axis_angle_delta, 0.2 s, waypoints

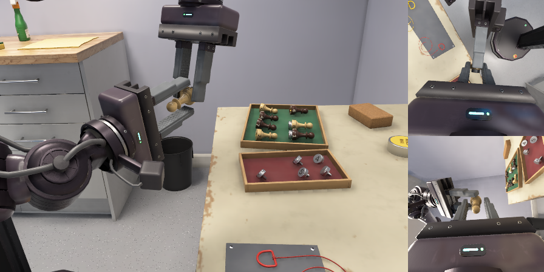R 441 283 194, -10 99 14, -6 13 -99, 38. L 442 297 201, 4 -30 -95, -99 -14 0, 26. Camera 803 -10 350, -67 61 -43, 69 72 -5

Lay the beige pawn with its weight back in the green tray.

right position: 0.1 -0.9 -0.1; rotation: 0.39 0.00 0.92 0.1
left position: -0.1 0.5 0.1; gripper: 0.0
